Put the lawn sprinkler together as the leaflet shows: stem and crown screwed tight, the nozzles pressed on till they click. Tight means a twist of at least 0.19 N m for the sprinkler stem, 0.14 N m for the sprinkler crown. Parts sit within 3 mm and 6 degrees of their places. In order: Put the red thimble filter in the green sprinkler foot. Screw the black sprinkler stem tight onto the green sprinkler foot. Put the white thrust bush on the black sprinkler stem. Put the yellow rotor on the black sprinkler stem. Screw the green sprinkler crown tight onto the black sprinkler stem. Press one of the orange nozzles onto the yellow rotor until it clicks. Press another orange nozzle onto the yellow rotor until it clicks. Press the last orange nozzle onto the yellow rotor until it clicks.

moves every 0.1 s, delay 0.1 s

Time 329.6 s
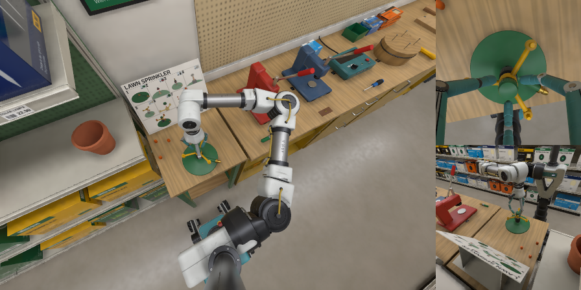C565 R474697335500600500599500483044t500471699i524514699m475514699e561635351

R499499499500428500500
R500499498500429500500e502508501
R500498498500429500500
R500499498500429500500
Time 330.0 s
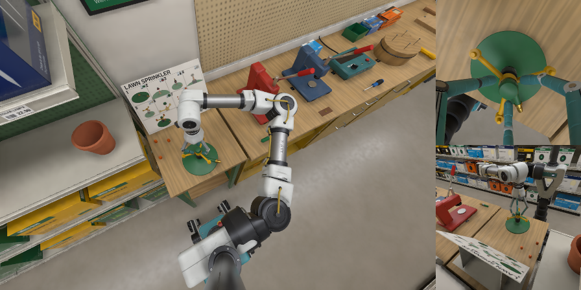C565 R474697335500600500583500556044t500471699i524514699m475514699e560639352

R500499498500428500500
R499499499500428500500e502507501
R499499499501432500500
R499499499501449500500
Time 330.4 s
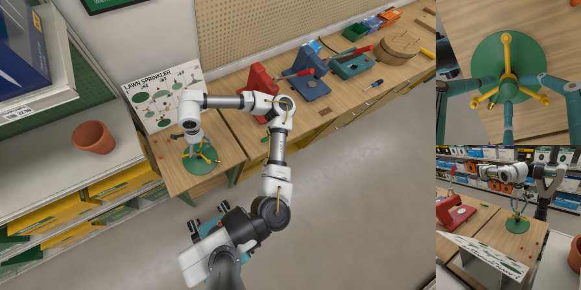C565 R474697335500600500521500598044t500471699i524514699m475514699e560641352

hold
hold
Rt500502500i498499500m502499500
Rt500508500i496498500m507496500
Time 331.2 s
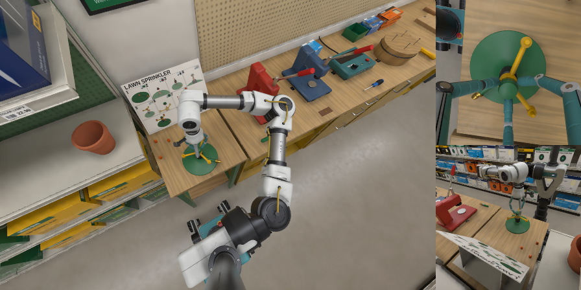C565 R474697335500600500486500599031t500479699i520511699m482511699e559641352

R500498498500503500500t500502499m503498499
R500499498500521500500t500507498i492496498m510494497
R500499498500542500500t500511497i488493496m515491495
R499499498500559500500t500510497m513491496
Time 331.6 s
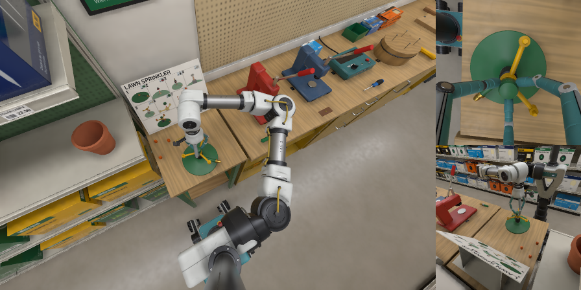C565 R474697335500600500496500600027t500480699i518510699m483511699e559641352

R499499499500567500500i488494496e504493498
R499499499500570500500
R499498499500571500500i487495495m512490495
R499499499500571500500t500510497m513489495
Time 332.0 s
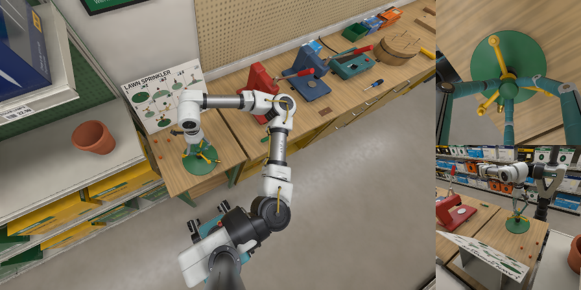C565 R474698335500600500561500579026t500481699i517509699m484511699e559640352

R499498499500572500500i486494496e505493498
R500498498500572500500i487494496
R500498498500572500500t500511496m515489494
R500499498501572500500i486494495
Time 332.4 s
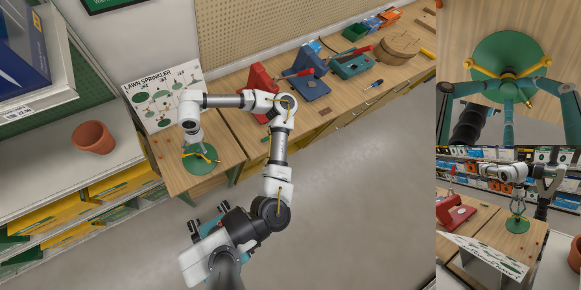C565 R474698335500600500599500514026t500481699i517510699m483510699e560637352

R500499498501572500500i485493495m515488494e505491497
R500498498501572500500t500512497
R499498498500571500500m516488494
R499498498500571500500i484493494
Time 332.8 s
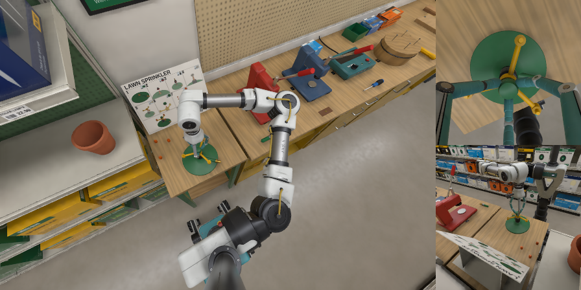C565 R474697335500600500581500442026t500481699i517509699m483510699e561634351

R499498499500572500500t500513496m516488493e503491497
R499499498500572500500m517487493
R499499498500572500500i483493494
R500499498500572500500
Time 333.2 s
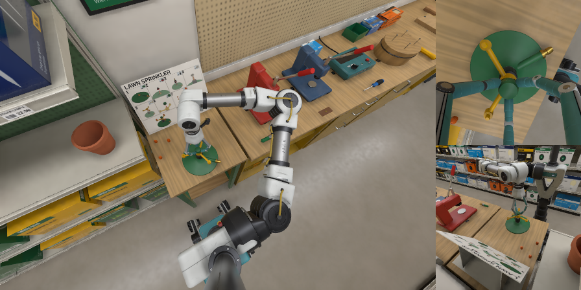C565 R474697335500600500518500402026t500481699i517509698m484510699e561632350

R500498499500572500500e504490496
R499498499500572500500
R499498498500572500500
R499499498500572500500
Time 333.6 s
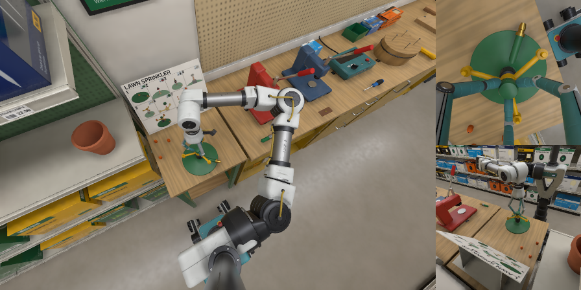C565 R474697335500600500445500417026t500481699i516510698m483510699e561629349

R499498499500568500500
R500498498500550500500
R500498498500530500500
hold
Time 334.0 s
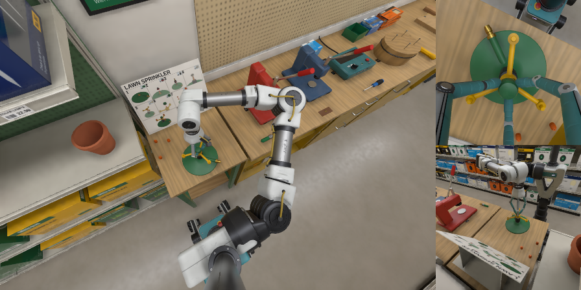C565 R474698335500600500405500468026t500481699i516509698m483510699e562626348

hold
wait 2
Rt500510497i488494496m513490495
R499498499500499500500t500503499i496498499m505497499
Rt500499500i501500500m499500500
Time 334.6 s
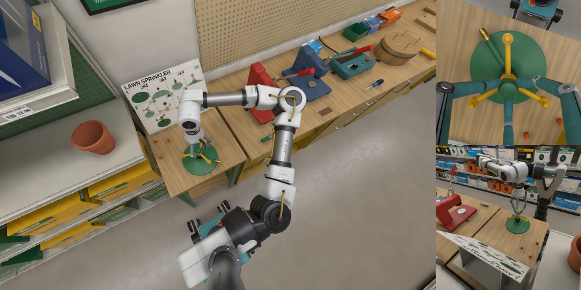C565 R474698335500600500403500475026t500481699i516510698m483510699e562626348

R499499499500495500500t500499500i501501500m499501500
R500499498500477500500t500499500i501501500m499501500e503502500
R500499498501456500500t500498500i501501500m498501500
R500499499501438500500t500494500i505503500m495503500
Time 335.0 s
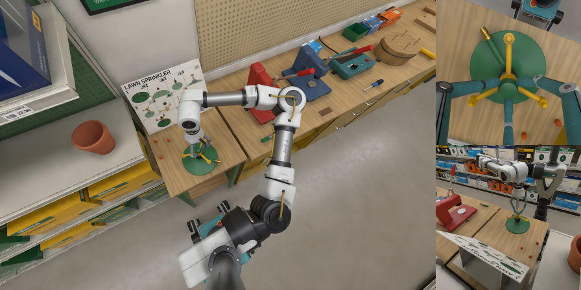C565 R474697335500600500405500469030t500478699i518511699m481511699e562626348

R500499499501429500500t500494500i505503500
R499499499500425500500i504502500m497502500e501512503
R499499499500424500500m498501500
R499499498500423499500m499500500
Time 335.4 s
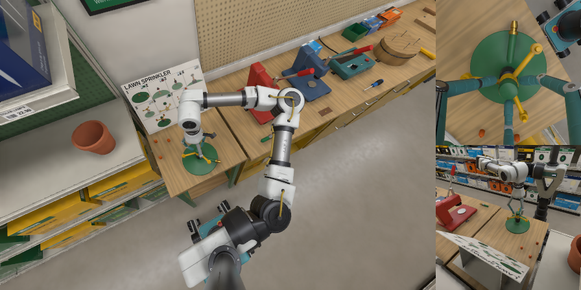C565 R474698335500600500447500415042t500472699i523514699m477514700e562629349

R500499498501423500500i501500500
R499499498501423500500e501509502
R500499498500423500500
R500499499500423500500
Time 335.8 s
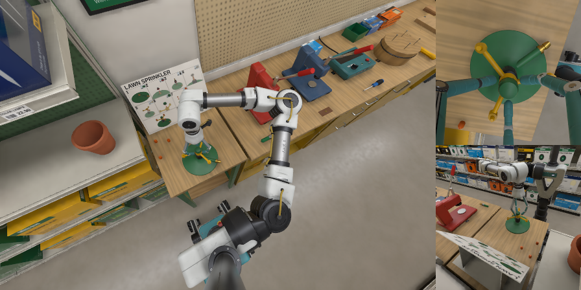C565 R474697335500600500526500403044t500472699i524514699m476514700e561632350

R499499499500423500500
R499499499500423500500
R500499498501423500500e501509502
R500499498501423500500
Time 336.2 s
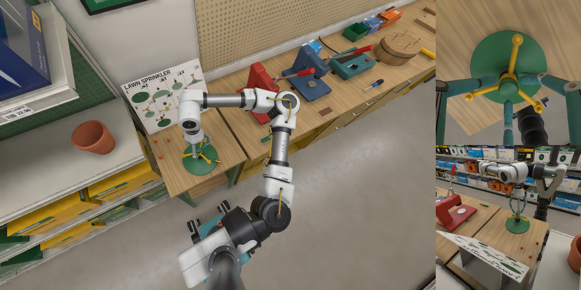C565 R474697335500600500588500453044t500472699i524514699m475514700e561635351

R500499498501423500500
R500499498500423500500
R500499499500424500500e501509501
R499499499500424500500
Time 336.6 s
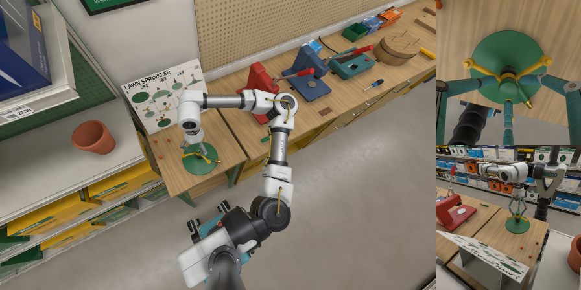C565 R474698335500600500594500533044t500472699i524514699m475514700e560638352

R499499499500423500500
R499499498500423500500
R500499499500423500500e502509501
R500499498500423500500
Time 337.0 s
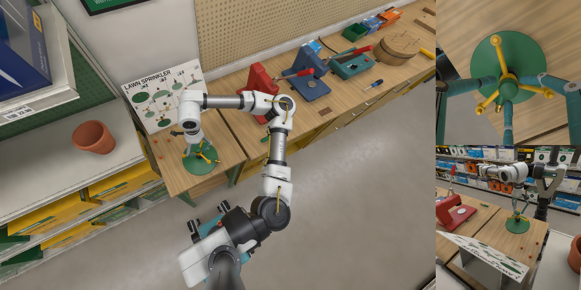C565 R474698336500600500540500591044t500472699i524514699m475514700e559641353

R500498498500427500500
R500499498500446500500
R499499499500468500500
hold
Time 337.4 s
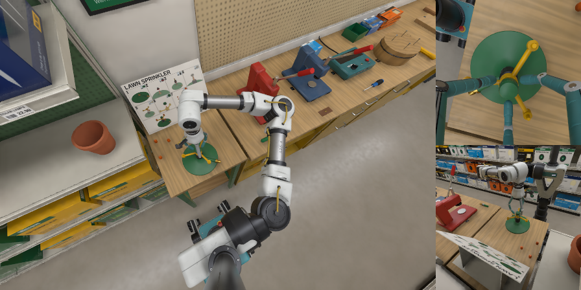C565 R474697335500600500466500594044t500472699i524514699m475514700e559643353

Rt500502501i498499501m503499500
Rt500507501i493497501m504498500
Rt500505500i496498500m504497500
Rt500506500i495497500m504497500
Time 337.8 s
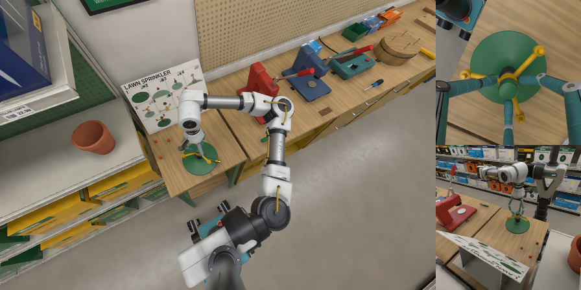C565 R474698335500600500454500589038t500475700i522513700m478513700e559644353

Rm504497500
Rt500505498i494496498m505497498
Rt500511496i486492495m513493495
Rt500514495i482489493m517490493
R500498498501503500500t500515495i481489492m518490493
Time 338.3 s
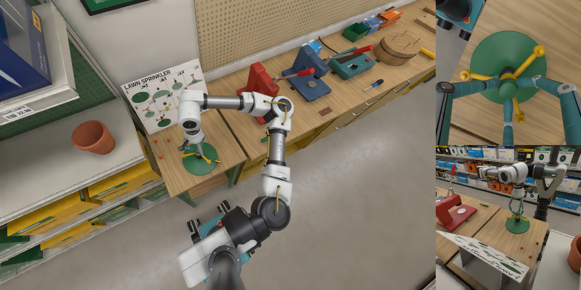C565 R474698335500600500454500589026t500481699i517510699m482510699e559644353

R500498498501521500500t500515495i480489492m520490493e504497499
R500498498500541500500t500516495i479488492
R499498499500557500500i478488491m521488492
R499498499500565500500m520488492e503492498
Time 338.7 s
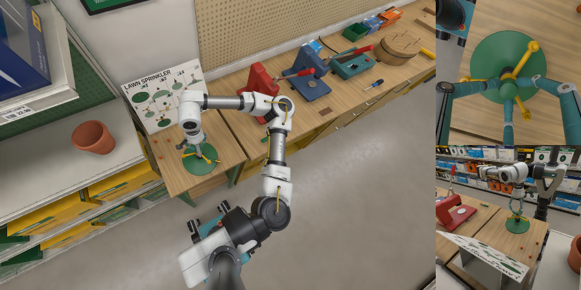C565 R474698335500600500477500597025t500482698i517509699m483510699e559643352

R499498499500568500500i477489491
R500498498500569500500
R500498499500570500500
R500498499500570500500e505493498
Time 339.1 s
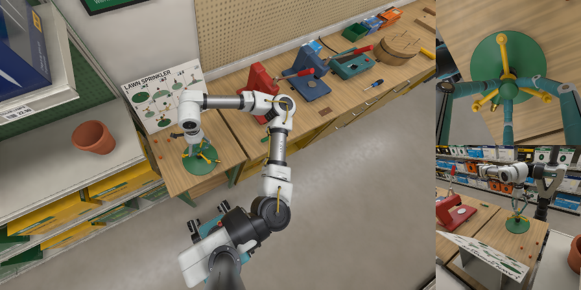C565 R474698335500600500547500588025t500482698i517509699m483510699e560641352

R500498499500570500500
R500498498500570500500
R500498498500570500500
R500498498500570500500t500515495i478490491e505492498
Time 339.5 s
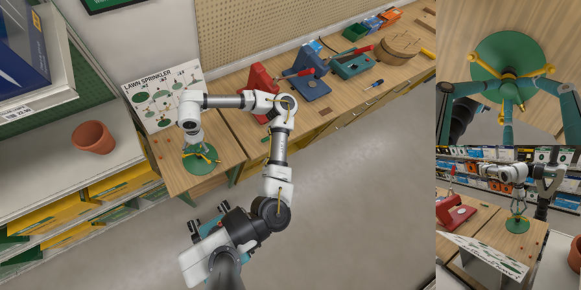C565 R475698335500600500594500533025t500481698i517509699m483510699e560638352

R500498498500569500500
R500498498500569500500
R500498498500569500500e503492497
R500498498500570500500
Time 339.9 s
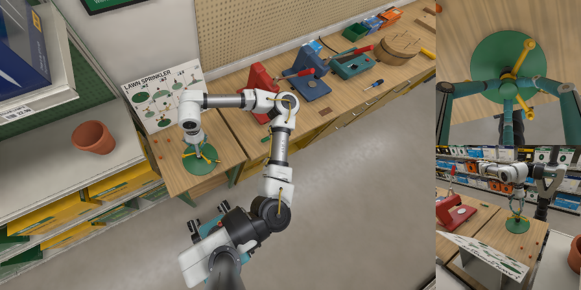C565 R475698335500600500592500461025t500481698i517509699m483510699e561636351

R500498498500570500500t500516495i477490491
R500498498500570500500e505491497
R499498498500570500500
R499498498500568500500
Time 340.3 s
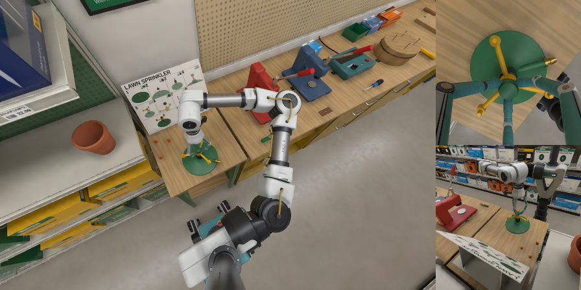C565 R474698335500600500541500409025t500482698i516509699m483509699e561633350

R499498498500561500500
R499498498500553500500
R499498498500546500500
R500498498500543500500e503493497
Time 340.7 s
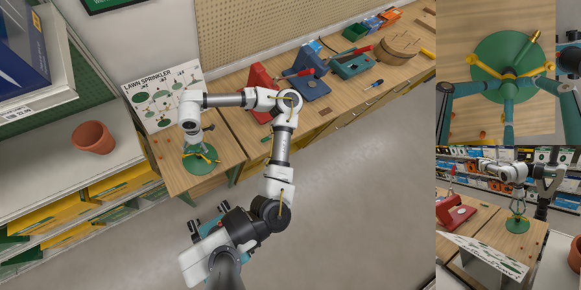C565 R474698335500600500478500403025t500482698i518508699m484511699e561631350

R500498498500542500500t500515495i475493491m518486492
R500498498500541500500t500515496i474495491m516485493
R500498497500541500500
R500498497500539500500i473497491m514483493
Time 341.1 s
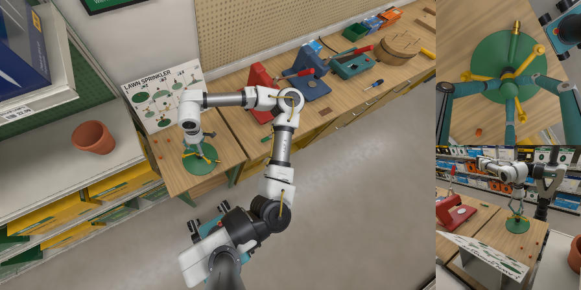C565 R474698335500600500438500421025t500482699i519506699m486512698e562628349

R500498497500530500500
Rt500513496i472502492m510480494
Ri476505493m510478493
Rt501511497i478506495m508478494
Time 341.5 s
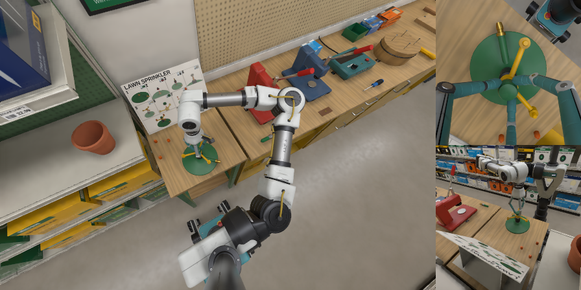C565 R474698335500600500418500443025t500482699i517504698m486514699e561627349

Ri481503495m507479494
Rt501511497
R499499500500502500500t501511497i483501495m507480495
R499499500500508500500t501510497i484501496m506481495
R499499500500516500500
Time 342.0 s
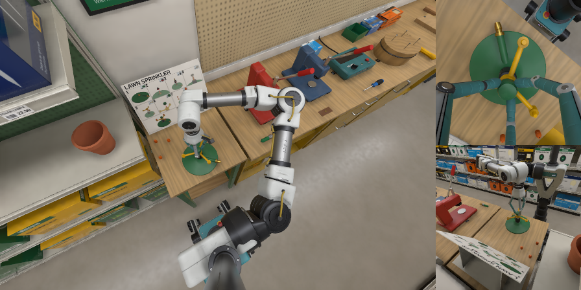C565 R474698335500600500417500444025t500481699i515508699m485514699e561627349

R499499500501522500500
R499499500501524500500t501511497
R499499500501519500500
hold
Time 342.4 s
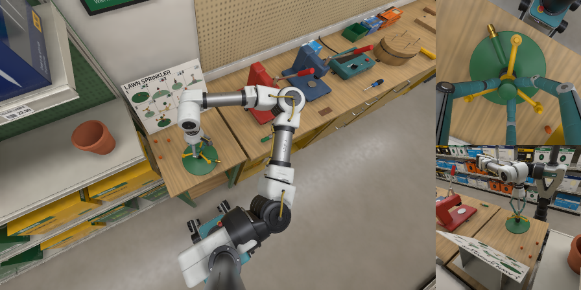C565 R474698335500600500408500460025t500480699i516507699m486514698e561627349

R500499500500506500500
hold
Rt501510497m503481496
hold
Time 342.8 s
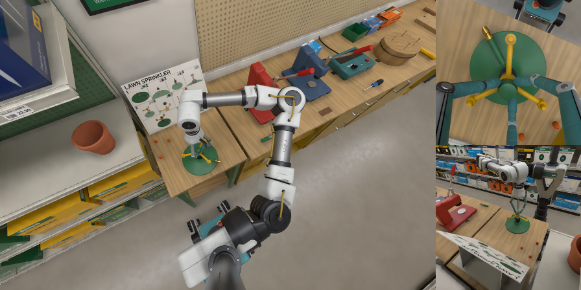C565 R474698335500600500405500469025t500480699i517506699m488515698e562626349

Rt501508498i489500497m505491498
Rt500503499i496501499m501495499
Rt500499500i500501500m499500500
Rt500498500i500501500m498499500
R499499499t500498500i500502500m497500500
Rt500498500i501502500m497500500
Rt500495500i505505500m493501500
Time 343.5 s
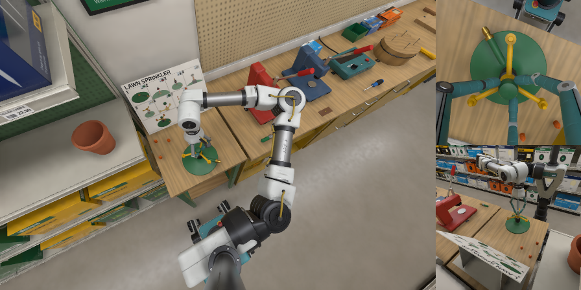C565 R474698335500600500405500470030t500478699i519506699m486517698e562627349

Rt500495500i506507500m492499501
Rt500496500i504506500m493498501
Ri501503500
R499496498i499500500m499498500
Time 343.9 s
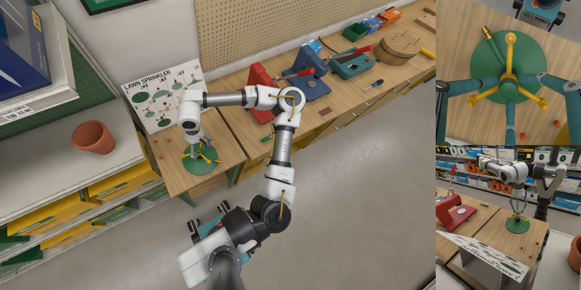C565 R474698335500600500405500470043t500472699i525513699m478516699e562626349

R497483500t500501500e502491497
R492470503i498499500m500498500
R476470512t500504499i496498499m504497499
R459480521t500501500i499500500m501499500
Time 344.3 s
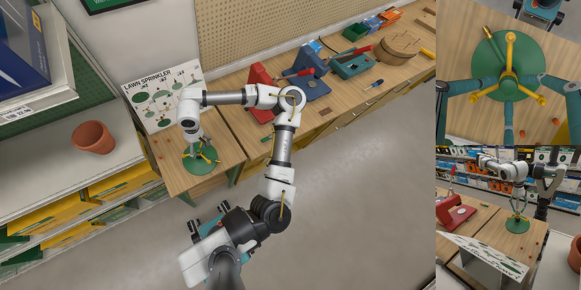C565 R474694336500600500405500470042t500473699i524513699m477514699e561624348

R445494529t500503500i497498500m503498500
R439504533t500507499i491495498m508495498
R438512533t500501500i499499500m502499500
R439517533t500499501i501501501m498501501
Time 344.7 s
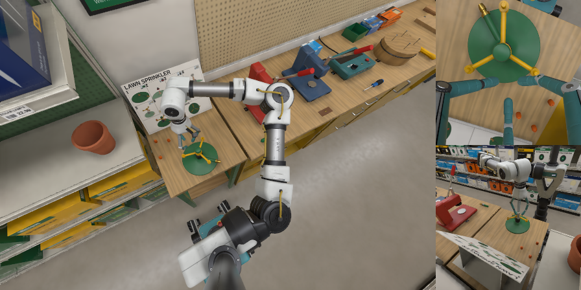C565 R460690344501600499405500470030t500478699i518510698m482510698e548622349

R441524532t500497501i504503502m495503502
R443530531
R447539528
R453545525
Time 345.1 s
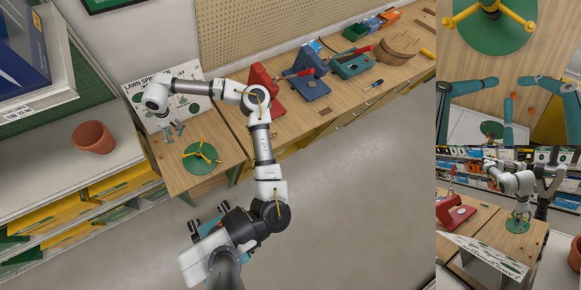C565 R442697355501600499405501470035t500476699i520512700m479512700e530626350

R465549519
R477547512
R488534506
R494519502
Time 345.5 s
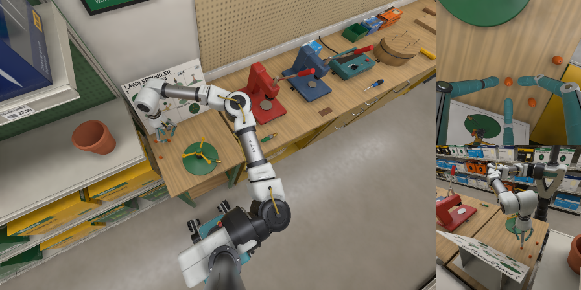C565 R430711362501600499405501470035t500476699i520512700m479512700e518635350

R498507500
hold
hold
hold
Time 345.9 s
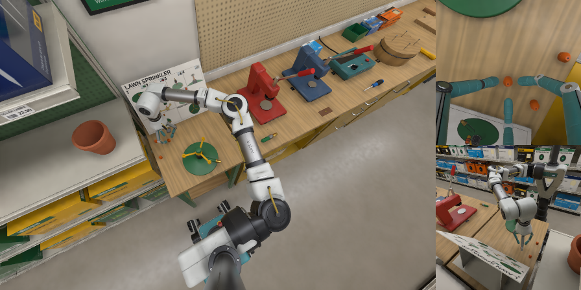C565 R428716363500600500405500470035t500476699i520512700m479512700e516637350

R500508499
R500516499
R500522499
R500521499
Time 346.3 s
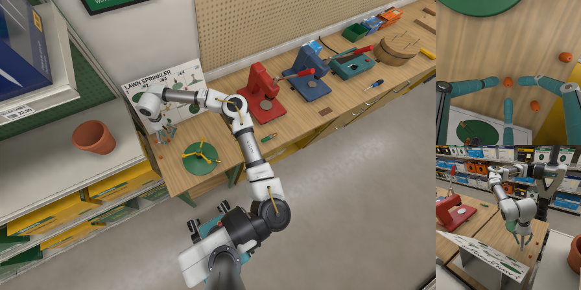C565 R428719363500600500405500470035t500476699i520512700m479512700e516638350

R500515499
hold
hold
Rt500503500i497498500m503498500
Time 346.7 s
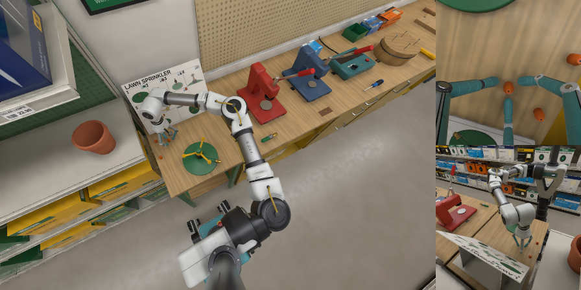C565 R428724363500600500405500470035t500476699i520512700m479512700e516641351

R500499498t500508500i492495500m508495500
Rt500501500i498499499m502499499
Rt500505498i493496497m508496497
Rt500502500i498499500m503499500
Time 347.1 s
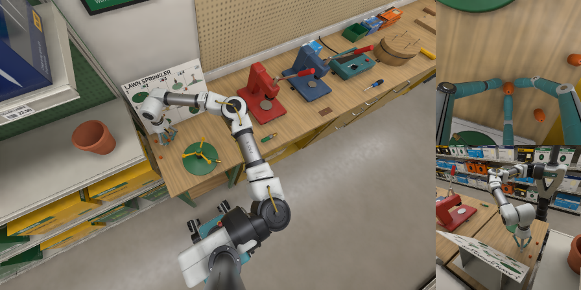C565 R428724363500600500405500470023t500481699i515509699m484509700e516641351

Rt500503501i498499501m502499501
Rt500502501i499499501m502499501
Rt500501500i500499500m501499500
Rt500505498i494496498m506496498
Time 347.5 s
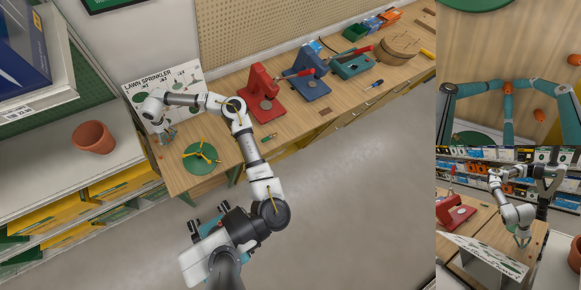C565 R428724363500600500405500470017t500484700i512507699m488507699e516641351

Rt500509497i489494496m511493496
R499498499t500511497i486493495m513492495
R499494499t500510497i488493495
R499488498
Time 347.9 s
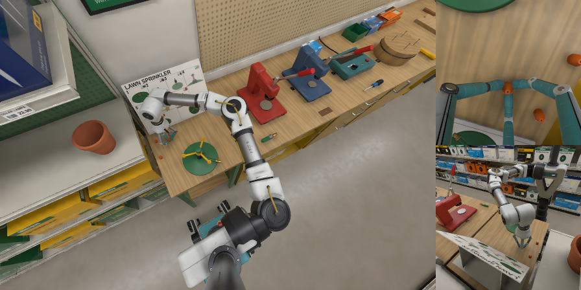C565 R428724363500600500405500470012t500487699i510506699m490506699e516641351

R500480498i489492495
R500475498e500487498
R500479499
hold
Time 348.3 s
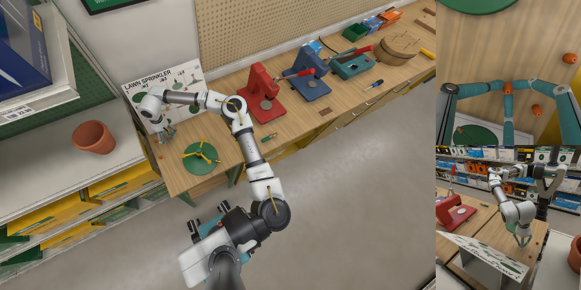C565 R428720363500600500405500470012t500487699i510506698m490506699e516639350

hold
hold
hold
R506484497
